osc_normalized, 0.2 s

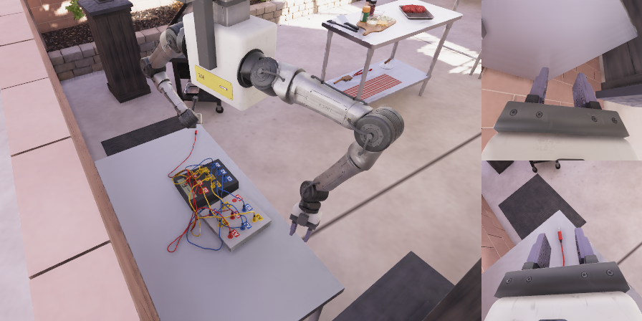R -46 -346 139, -59 -56 -59, -70 72 2, 44. L 160 508 171, 44 11 -89, -24 97 0, 44. Base. Camera 768 846 1163, -50 -53 -68, -71 70 -2

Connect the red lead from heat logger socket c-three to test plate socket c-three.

[-0.041, -0.127, -0.224, -0.113, 0.088, -0.014, 0.07, 0.000, 0.000, 0.000, 0.000, 0.000, 0.000, 0.07, 0.000, 0.000, 0.000]
